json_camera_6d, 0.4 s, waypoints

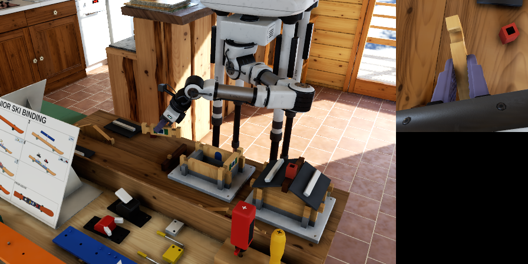R -146 -17 1307, -60 59 54, 24 -51 83, 15. Base. Camera 750, 0 -86 -52
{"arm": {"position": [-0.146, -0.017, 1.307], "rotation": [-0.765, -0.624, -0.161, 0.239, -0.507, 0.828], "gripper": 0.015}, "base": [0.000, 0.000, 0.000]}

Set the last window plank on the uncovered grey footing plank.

{"arm": {"position": [-0.103, -0.015, 1.259], "rotation": [-0.770, -0.448, -0.454, -0.195, -0.512, 0.836], "gripper": 0.000}, "base": [0.000, 0.000, 0.000]}
